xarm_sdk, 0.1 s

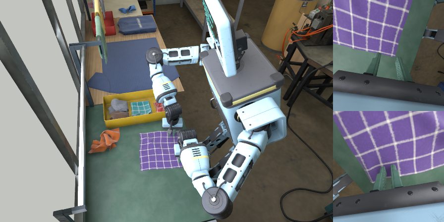R 330 -35 13, 1 0 -100, 99 -16 1, 13. L 307 167 54, 0 0 -100, -100 7 0, 38. Base. Camera 522 714 1086, -14 -65 -75, -98 19 2
right.set_servo_cartesian([330.3, -34.7, 13.3, 179.5, -0.3, 80.6])
right.set_gripper_position(101)
left.set_servo_cartesian([307.3, 166.7, 53.6, -179.9, 0.1, -94.3])
left.set_gripper_position(291)
base.move(0.0, 0.0, 0.0)

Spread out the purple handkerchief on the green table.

right.set_servo_cartesian([324.4, -33.6, 11.3, 179.6, -0.3, 80.6])
right.set_gripper_position(102)
left.set_servo_cartesian([307.4, 166.8, 53.5, -179.9, 0.2, -94.3])
base.move(-0.1, 0.1, 0.0)
